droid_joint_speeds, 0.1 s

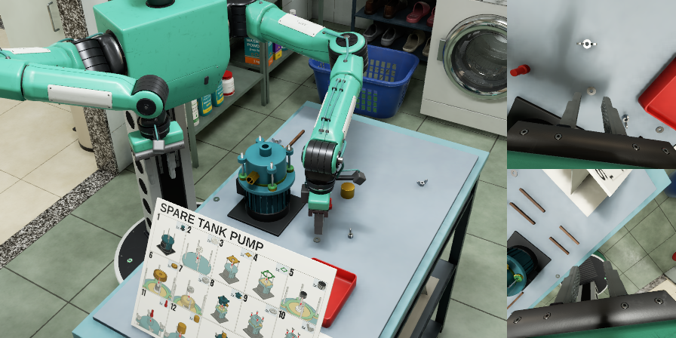R joints 131 50 -123 112 -66 82 63, 519 -264 259, -1 -1 -100, -17 -98 1, 38. L joints 91 15 -102 68 95 -79 -80, 702 53 69, 0 1 -100, 73 -69 0, 33. Torso joints 630. Base. Camera 1564 -676 1123, -67 42 -61, 56 83 -4

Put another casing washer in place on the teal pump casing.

[-0.01, -0.01, 0.00, -0.02, 0.01, 0.00, -0.01, 0.66, -0.23, -0.05, -0.04, -0.09, -0.15, 0.16, -0.01, 0.70, -0.002, 0.000, 0.000, 0.00]
